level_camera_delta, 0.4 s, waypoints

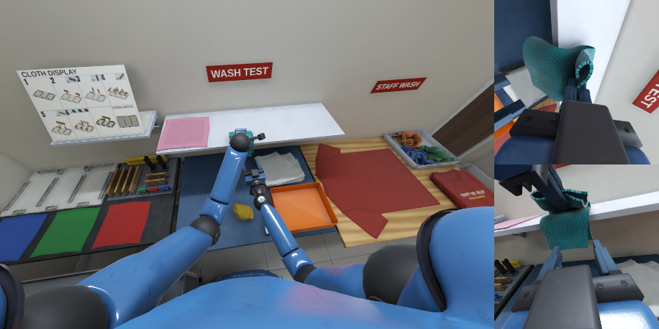R 12 649 525, -24 -4 97, 97 0 24, 62. L -27 557 602, -1 61 79, -1 -79 61, 7. Base. Head -6 52. Camera 1761, 0 79 62, 100 0 0

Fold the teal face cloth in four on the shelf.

R500500500 L500496500499500500493 B500500500 E500500
